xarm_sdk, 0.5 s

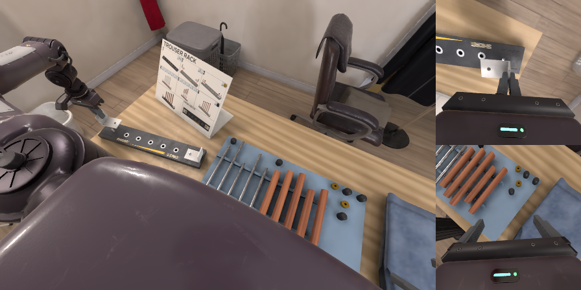R 299 -412 194, 35 35 -87, 71 -71 0, 110. L 254 724 123, 0 0 -100, -27 96 0, 4. Base. Head 31 60. Camera 109 36 693, 43 26 -87, 51 -86 0
right.set_servo_cartesian([299.0, -412.0, 194.3, 179.8, -29.8, 45.1])
right.set_gripper_position(850)
left.set_servo_cartesian([254.1, 723.8, 123.2, -179.8, -0.2, -164.2])
left.set_gripper_position(29)
base.move(0.0, 0.0, 0.0)
head.move(30.9, 60.0)

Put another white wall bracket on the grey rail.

right.set_servo_cartesian([299.1, -412.2, 194.1, 179.9, -29.8, 45.0])
left.set_servo_cartesian([234.7, 754.6, 102.4, -180.0, 0.1, -167.4])
left.set_gripper_position(0)
base.move(-0.1, 0.0, 0.0)
